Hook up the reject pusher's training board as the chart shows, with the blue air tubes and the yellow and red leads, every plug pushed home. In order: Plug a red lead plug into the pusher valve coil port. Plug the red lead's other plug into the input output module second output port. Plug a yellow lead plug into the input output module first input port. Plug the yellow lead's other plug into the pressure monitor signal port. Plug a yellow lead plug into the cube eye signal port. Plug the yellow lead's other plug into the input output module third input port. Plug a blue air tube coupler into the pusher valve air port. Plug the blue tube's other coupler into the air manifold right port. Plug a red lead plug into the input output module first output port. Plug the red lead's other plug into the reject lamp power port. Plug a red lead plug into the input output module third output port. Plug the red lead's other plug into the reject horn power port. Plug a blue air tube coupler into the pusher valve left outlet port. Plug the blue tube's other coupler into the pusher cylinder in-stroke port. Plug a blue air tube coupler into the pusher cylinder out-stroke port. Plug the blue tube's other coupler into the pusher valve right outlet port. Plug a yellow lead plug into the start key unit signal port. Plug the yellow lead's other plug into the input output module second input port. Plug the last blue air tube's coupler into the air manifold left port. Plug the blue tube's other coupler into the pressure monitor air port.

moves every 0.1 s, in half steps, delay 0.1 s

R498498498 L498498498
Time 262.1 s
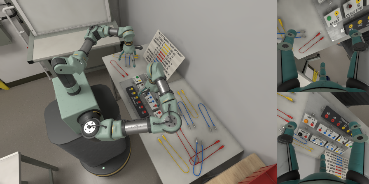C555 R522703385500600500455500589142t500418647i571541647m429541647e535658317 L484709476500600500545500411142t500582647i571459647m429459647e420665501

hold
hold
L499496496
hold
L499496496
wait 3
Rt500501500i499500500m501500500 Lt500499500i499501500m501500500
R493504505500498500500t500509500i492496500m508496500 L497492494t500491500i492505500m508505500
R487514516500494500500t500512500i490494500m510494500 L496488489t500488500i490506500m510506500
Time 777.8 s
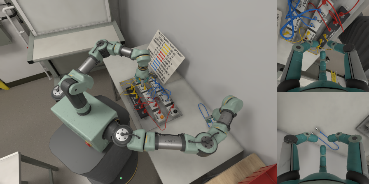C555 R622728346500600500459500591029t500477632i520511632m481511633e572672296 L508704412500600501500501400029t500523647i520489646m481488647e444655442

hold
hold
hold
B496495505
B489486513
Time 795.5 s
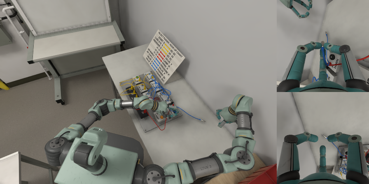C555 R631722347500600500402500518029t500477632i519511633m480511632e603670280 L563725365591540491472546416007t500511645i510494644m490494645e440716369

L525496465500508498500 B501499519
L526496461500510498500 B501498521
L528496461500510500500 B501498522
L529496458500512500500 B500498523
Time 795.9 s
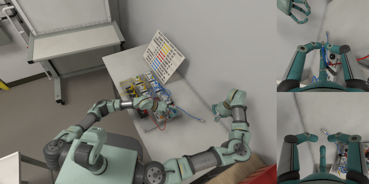C555 R627723356500600500401500513029t500477632i519511633m480511632e603670288 L563725365592539491473546415007t500511645i510494644m490494645e440715367

L529496458502512500500i471515477m528518476 B500498522
L527496459502510500500 B500499521
R497496496 L524496461500510500500 B501499519
L521496468500508500500 B501499517
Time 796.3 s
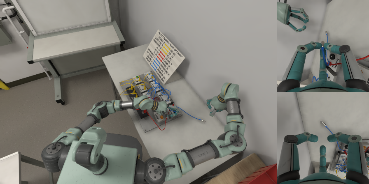C555 R622723366500600500400500506029t500477632i519511633m480511632e602670297 L563725365591540492472546416007t500511645i510494644m490495645e440714364

L518496475500506500500 B500499513
L515496479500504500500 B500499510
L507494483 B500499506
L502496489500502500500
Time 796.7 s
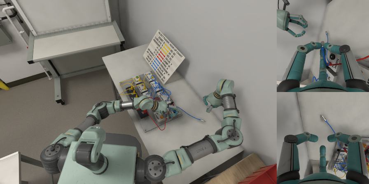C555 R619723372500600500400500503029t500477632i519511633m480511632e602670303 L564725365591539491472546416007t500511645i510494644m490495645e440713362

hold
hold
hold
R499506496500496500500
R501520492500492500500
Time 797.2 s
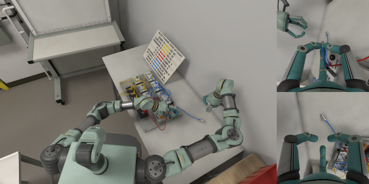C555 R619723373500600500400500503029t500477632i519511633m480511632e602670304 L564725364591540491472546416007t500511645i510494644m490495645e441713362

R506544487500484500500
R507564483500478500500
R511590480500472500500
R512608478500470500500 Lt499476484
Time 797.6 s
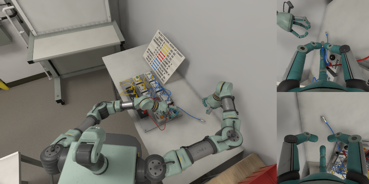C555 R620729371500600500400500495029t500477632i519511633m480511632e602673302 L564725364591540491472546416007t500511645i510494644m490495645e441713362

R512614478500472500500
R511612480500478500500
R508600485
R504588489
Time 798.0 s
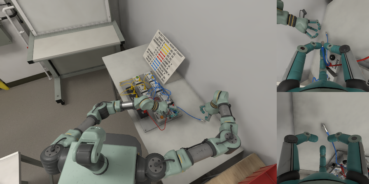C555 R623748368500600500402500479029t500477632i519511633m480511632e603680300 L564725364591540491472546416007t500511645i510494644m490495645e441713362

R501572492
R499558494
R499542496
R498528498
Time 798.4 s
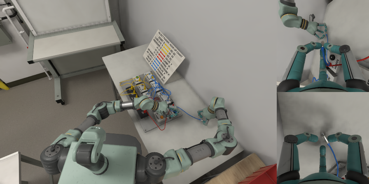C555 R623762367500600500403500477029t500477632i519511633m480511632e602685301 L564725364591540491472546416007t500511645i510494644m490495645e440713362

R498514498
hold
hold
R498502498500498500500t500503501i497499501m503499501
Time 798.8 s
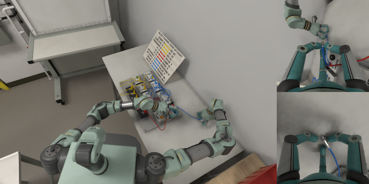C555 R624765367500600500403500477029t500478632i519511632m480511632e602686302 L564725364591540491472546416007t500511645i510494644m490495645e440713362

Rt500504501i496498501m504498501
Rt500504501
Rt500504500i496498500m504498500
Rt500503500i496498500m504498500
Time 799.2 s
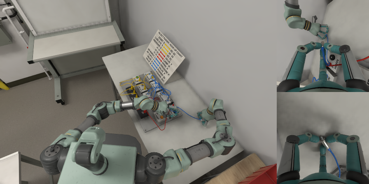C555 R624765367500600500403500476021t500481632i516509632m484509632e602687302 L564725364591540491472546416007t500511645i510494644m490495645e441713362

Rt500503500i500500501m500500501
Rt500499500i500500501m500500501
Rt500501499i496498498m504498498
Rt500504497i492495495m508496495
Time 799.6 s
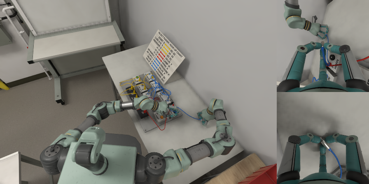C555 R624765367500600500403500476017t500484632i514508632m485508632e602687302 L564725364591540491472546416007t500511645i510494644m490495645e441713362

R497502496t500506496i489494493m510495493
hold
Ri491495495m508498496
Rm507499497
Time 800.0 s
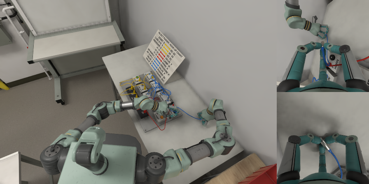C555 R624765367500600500403500476012t500486630i513508630m488504630e602687302 L564725364591540491472546416007t500511645i510494644m490495645e441713362

Rm507500497
Ri491494495
hold
hold
R498492498 Lt499476484i472516476
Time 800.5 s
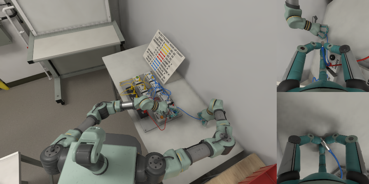C555 R624766367500600500403500476012t500486630i513508630m488504630e602687302 L564725364591540491472546416007t500511645i510494644m490495645e441713362

R498486498 Lt499476484
R498478498 Lt499476484
R497468496 L497494496t499476484
R495450497 L495488497t499476484m528517476
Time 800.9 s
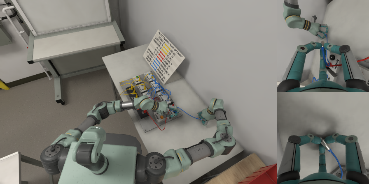C555 R624764367500600500403500476012t500486630i513508631m488504630e602686302 L564725364591540491472546416007t500511645i510494644m490495645e441713362

R494430499 L493476497t499476484i472516477
R485400505i490493493m508501496 L486452502499498504500t499476484
R472376513 L477428508495498509500t499476484
R447362523 L459412519493496517500t499476484
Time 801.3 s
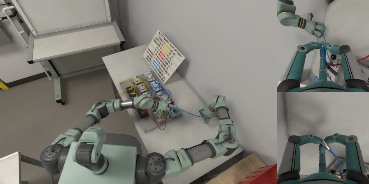C555 R622752367500600500403500476012t500486630i514507631m489505630e603682300 L563721365591541491472545415007t500511645i510494644m490495645e440711363

R427362535500498502500 L442410528490494524500t499476484
R404374545498494502500 L423418535489492532500t499476484
R390388555499490504500 L412428543486490537500t499476484
R377406562499486506500e471456568 L403438547485488541500t499476484
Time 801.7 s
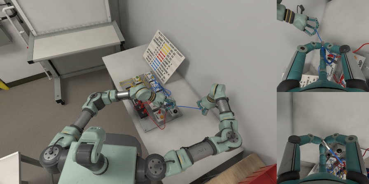C555 R611731373499600500403499475012t500487630i514507631m489505630e602675302 L554707370585553492469536412007t500511645i510494644m490495645e436696369

R371418565501484508500 L397448552485486543500t499476484
R365430566502482510500t500503499m507501497 L393458553485484545500t499476484
R361440568502482510500 L391466553487482545500t499476484e467412508
R360450569502480510500 L390472555488480547500t499476484
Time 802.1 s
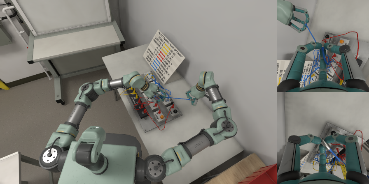C555 R590717385495600500406495466012t500486630i514507631m489505630e598668312 L536700379570571493470521407007t500511645i510494644m490495645e428678373

R360456571504480510500 L388476556490480546500i471517476m529517475
R358462571504478511500 L386480558490480546500
R356466571504478511500 L386484558491478544500
R356472571504478511500i489493492 L386488556493478544500
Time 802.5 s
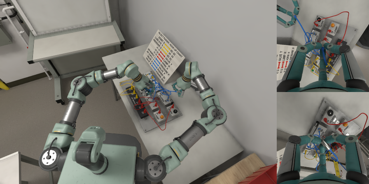C555 R566711397489599501411491455012t500487630i514507631m489505630e589664326 L518697389550586495477508403007t500511645i510494644m491494645e422664373

R356476571504478511500 L386490558495478543500
R356480571506478511500 L386494556497478543500
R356484571506478513500 L386496558497478541500
R356488571506478513500 L384500558498478539500
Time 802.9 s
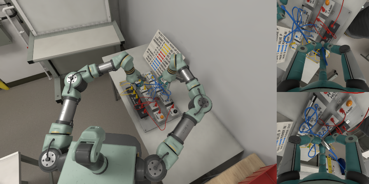C555 R543707409483598501418486444012t500487630i514507631m489505630e576663341 L498696399528596497489500401007t500511645i510494644m491494645e419653372

R356490571506476513500 L384502558500478536500
R360492569508478511500 L388504556502480534500
R365494566508478511500i489492491m507502497 L393504553503484530500
R383496554508482509500 L406504544502488522500
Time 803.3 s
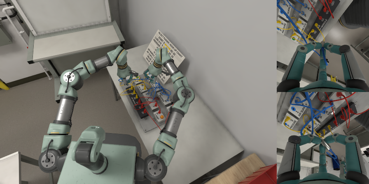C555 R519706422476597501428483433012t500487630i514507631m489505630e558662353 L479697409508600499501499400007t500511645i510494644m491494645e416647370

R404498545507484507500 L423504535500492514500
R430500530505490505500 L444504526
R453500520505492503500 L462502517501498504500
R475500508 L479500508
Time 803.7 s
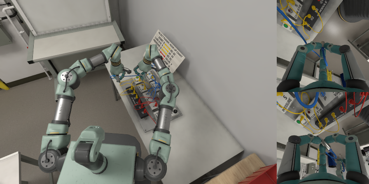C555 R503706430472596502434482427012t500487630i514507631m489505630e540662361 L467698416501600499505499400007t500511645i510494644m491494645e413645370

R488498500
L495498497
hold
hold
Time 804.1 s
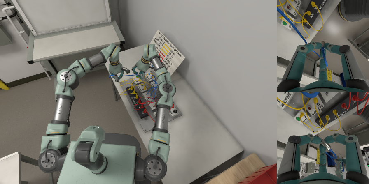C555 R501706431471596502436482425012t500487630i514507631m489505630e536662362 L465698417500600500506500400007t500511645i510494644m491494645e412645370

hold
L499498496
hold
R501498494 L501498496
R501498492
Rt500502499i489493491m506502498
L499500496
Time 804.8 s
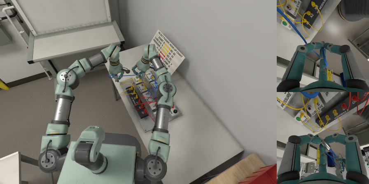C555 R501706431471596503436483425012t500487630i514507631m489505630e536662362 L465698417500600500506500400007t500511645i510494644m491494645e412645370

R499498494
hold
hold
B501501498
B504506492
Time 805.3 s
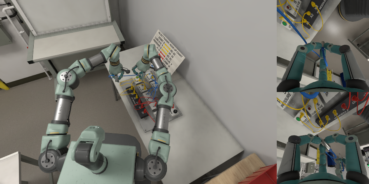C555 R501706431471596503436482426012t500486630i514507631m489505631e537662362 L465699417500600500506500400007t500511645i510494644m491494645e412645370

B508513482
B512521472
B516527463
B521533454
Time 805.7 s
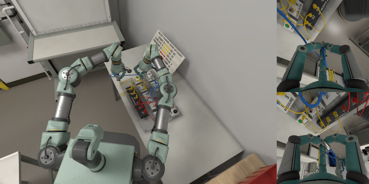C555 R505706432471596504432482429012t500486630i514507631m489505631e536662361 L468699419500600500501500400007t500511645i510494644m491494645e412645375

B525539446
B529544439
B532549432
B535552426
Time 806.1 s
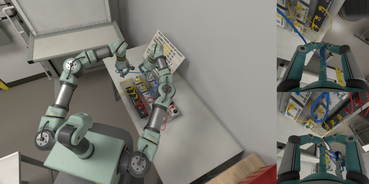C555 R514706435472596508422483439012t500486630i514507631m489505631e535662361 L476699428500600500486500401007t500511645i510494644m491494645e415646393

B537555421
B539558418
B540560416
B541560415
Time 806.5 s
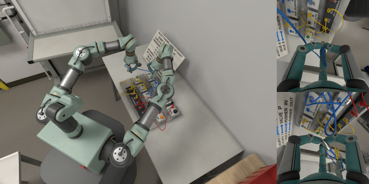C555 R529706437475596514411483458012t500486630i514507631m489505631e533662360 L490699439500600500465500406007t500511645i510494644m491494645e423645418

B541560415
B541559415
B539558417
B538555421
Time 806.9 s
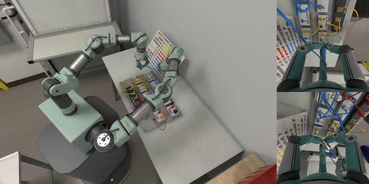C555 R546706436479596520403483481012t500486630i514507631m489505631e531662360 L508699447500600500443500418007t500511645i510494644m491494645e438645443

B535552426
B532548432
B528544439
B525539446
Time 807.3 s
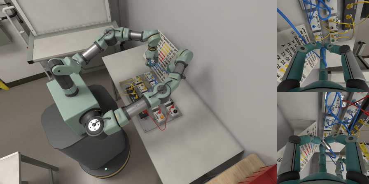C555 R560706431484596524402483502012t500486630i514507631m489505631e529662359 L526699450500600500427500432007t500511645i510494644m491494645e456645461

B521534453
B517527462
B513521472
B508514482
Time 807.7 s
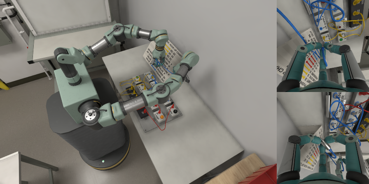C555 R569706427487596526403483516012t500486630i514507631m489505631e528662360 L537699450500600500418500443007t500511645i510494644m491494645e470645470

B504507491
hold
hold
hold
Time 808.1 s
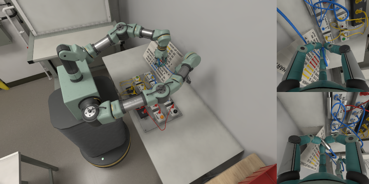C555 R570706426488596526403483519012t500486630i514507631m489505631e528662360 L540699450500600500416500446007t500511645i510494644m491494645e473645473

hold
hold
hold
Rt500502500i488494491m507503498
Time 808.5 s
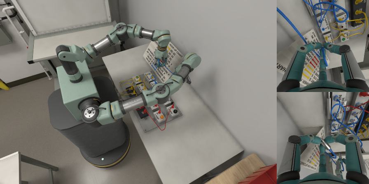C555 R571706425488596526403482519012t500486630i514507631m489505631e528662360 L540699450500600500416500446007t500511645i510494644m491494645e473645473

hold
L496496499
hold
hold
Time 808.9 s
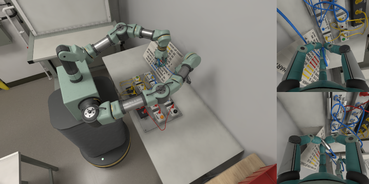C555 R571706425488596526403482519012t500487631i513507631m488506631e528662360 L540699450500600500416500446007t500511645i510494644m491494645e473645473

hold
R494500499 L496510501
R494502499 L496528501
R492508499 L494560501
R492514499 L494588501
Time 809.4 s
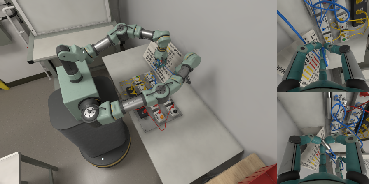C555 R571707425488596526403483519012t500487631i513507631m488506631e528662360 L540701450500600500416500446007t500511645i510494644m491494645e473646473

R492518499 L492618501
R492522499 L492634503
R492520501 L492632503
R492518501502498500500 L492618501
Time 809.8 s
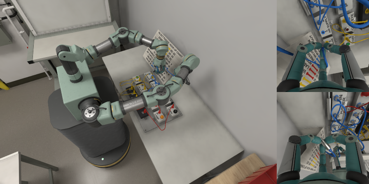C555 R570710425488596526403483519012t500487631i513507631m488506631e528664359 L540721450499600500416500446007t500511645i510494644m491494645e474656477

R492512499 L494592501
L494568499
L496542499
hold
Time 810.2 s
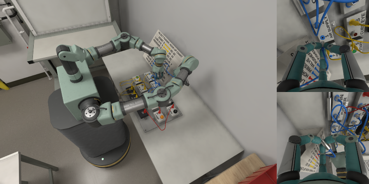C555 R570713426488596527403482518012t500487631i513507631m488506631e529666358 L539736450499600500416500446007t500511645i510494644m491494645e475667480

Ri489494492m508502496 L498506500
hold
hold
hold
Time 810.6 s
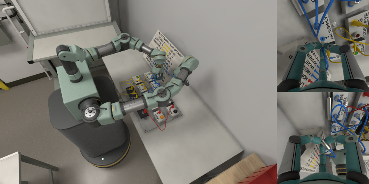C555 R569713426488595527403482518012t500487631i514507631m488506631e529666358 L539738450500600500416500446007t500511645i510494644m491494645e476669480

L498504498
L498512498502500502500
L498520498505500503500
L498524498505500503500
R496498499 L498522498
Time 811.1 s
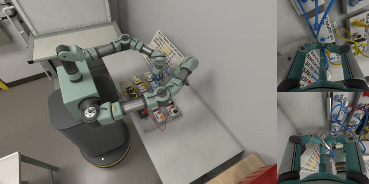C555 R569712426488595527403482518012t500487631i514507631m488506631e529666358 L540741450499600502416500446007t500511645i510494644m491494645e476670479

L498518498
L496512501
L496508503
L497506505
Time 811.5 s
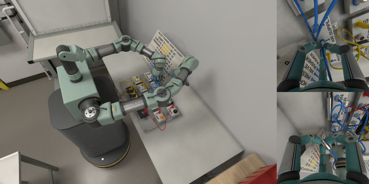C555 R570713426488595527403482518012t500487631i514507631m489506631e529666358 L540744450498600502416500446007t500511645i510494644m491494645e477672478

L496508503
L496508503
L496510501
hold
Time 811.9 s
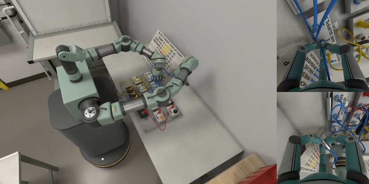C555 R569712426488595527403482518012t500487631i514507631m489506631e529666358 L540745451498600502416500446007t500511645i510494644m491494645e477673478

hold
hold
L498510500
L498514500
L496518501
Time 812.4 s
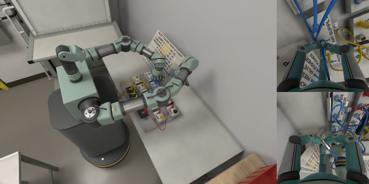C555 R569713426488595527403482518012t500487631i514507631m489506631e529666358 L540745451498600502416500446007t500511645i510494644m491494645e477673478

L496522501
L496526501
L496528501
hold
